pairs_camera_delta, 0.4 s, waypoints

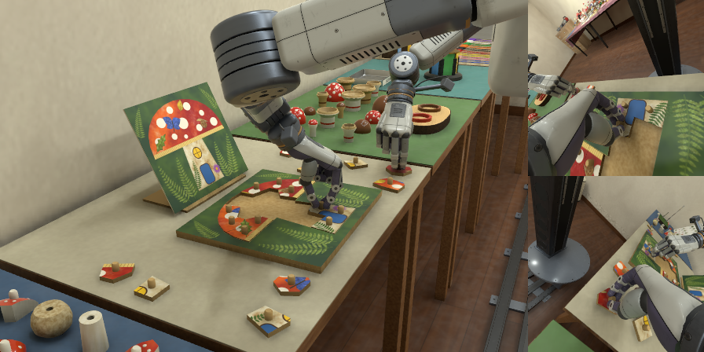R 318 -32 1261, 3 92 38, -34 37 -87, 4, tips 15 36 125, 24 55 126, 6 55 126, -10 41 61, -21 40 55. L 114 49 1058, 3 93 38, -98 11 -18, 5, tips 15 -34 124, 24 -54 126, 6 -54 125, -10 -42 61, -21 -40 55. Base. Camera 483, -2 -92 -38

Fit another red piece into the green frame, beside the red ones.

R: position x=-20 y=-23 z=-19 grip=-4 thumb thumb_x=+0 thumb_y=+7 thumb_z=-2 index index_x=+0 index_y=-1 index_z=-1 middle middle_x=+0 middle_y=-4 middle_z=-2 ring ring_x=+0 ring_y=+0 ring_z=+0 little little_x=+0 little_y=-1 little_z=+1 | L: position x=+0 y=-1 z=+0 rotation rx=+0.0 ry=+0.4 rz=+0.2 grip=+12 thumb thumb_x=+0 thumb_y=+8 thumb_z=+0 index index_x=+0 index_y=-11 index_z=+0 middle middle_x=+0 middle_y=-9 middle_z=+0 ring ring_x=+0 ring_y=+1 ring_z=+1 little little_x=+0 little_y=+0 little_z=+0 | base forward=+0 left=+0 turn_left=+0.0
